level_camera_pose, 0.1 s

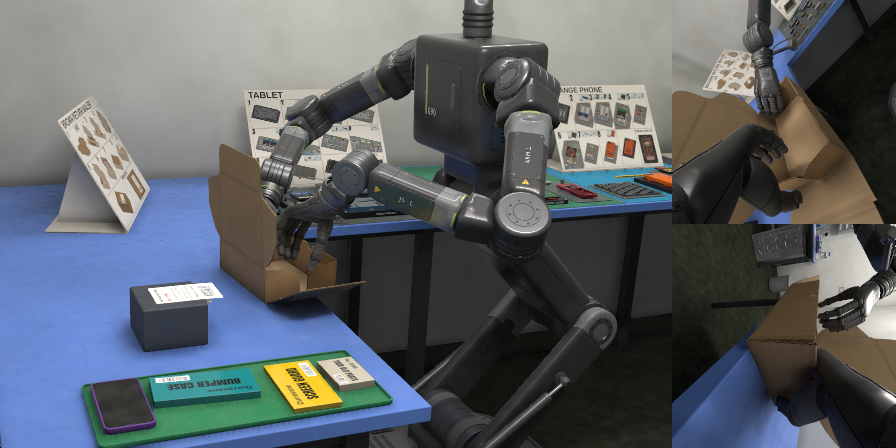R -180 601 1809, -62 70 -36, 46 -5 -88, 4, tips 11 39 123, 21 57 124, 4 59 124, -13 60 121, -28 60 109. L -44 539 1626, -25 96 -14, 54 2 -84, 56, tips 15 -11 125, 21 -83 126, 4 -82 126, -12 -80 122, -28 -85 110. Base. Camera 623, 1 28 96, 100 -4 0
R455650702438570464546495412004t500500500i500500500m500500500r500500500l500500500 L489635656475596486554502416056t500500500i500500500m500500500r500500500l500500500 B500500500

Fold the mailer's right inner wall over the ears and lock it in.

R454654703437568463547496412000t506519493i499492497m500496498r500499499 L494630651481598494562508422066t500504500i500495500m500495500r500493500l501497500
